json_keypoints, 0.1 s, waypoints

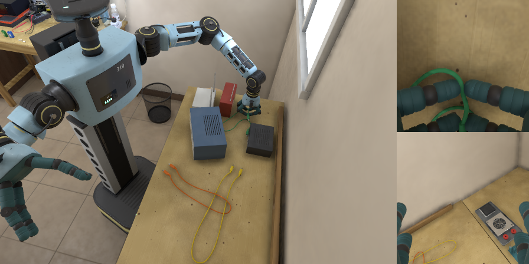R 430 -400 499, 90 2 -44, -11 -96 -27, 112, tips 19 -66 131, 19 66 131, -19 66 131, -19 -66 131. L 467 474 17, 0 0 -100, 90 44 -1, 1, tips 19 8 110, 19 -9 110, -19 -9 110, -19 9 109. Base. Camera 753 -423 946, -35 54 -77, 83 56 2
{"right": {"points": [322.2, -402.5, 551.6, 437.5, -337.2, 517.2, 422.9, -463.1, 481.4], "thumb": [18.6, -65.9, 131.1], "index": [18.6, 65.7, 131.2], "middle": [-18.6, 65.7, 131.2], "ring": [-18.6, -65.7, 131.2]}, "left": {"points": [467.1, 474.1, 136.9, 476.0, 478.2, 16.9, 457.2, 468.9, 17.0], "thumb": [18.6, 8.0, 109.5], "index": [18.6, -9.2, 109.6], "middle": [-18.6, -9.4, 109.9], "ring": [-18.6, 8.7, 109.3]}, "base": [0.0, 0.0, 0.000]}

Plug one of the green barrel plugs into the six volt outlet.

{"right": {"points": [321.7, -402.7, 551.5, 437.0, -337.4, 517.3, 422.5, -463.3, 481.5]}, "left": {"points": [467.8, 473.5, 121.9, 475.6, 478.0, 1.8, 457.6, 469.1, 2.0], "thumb": [18.6, 4.8, 107.5], "index": [18.6, -6.2, 107.6], "middle": [-18.6, -6.2, 107.8], "ring": [-18.6, 5.4, 107.0]}, "base": [-0.2, 0.2, 0.000]}
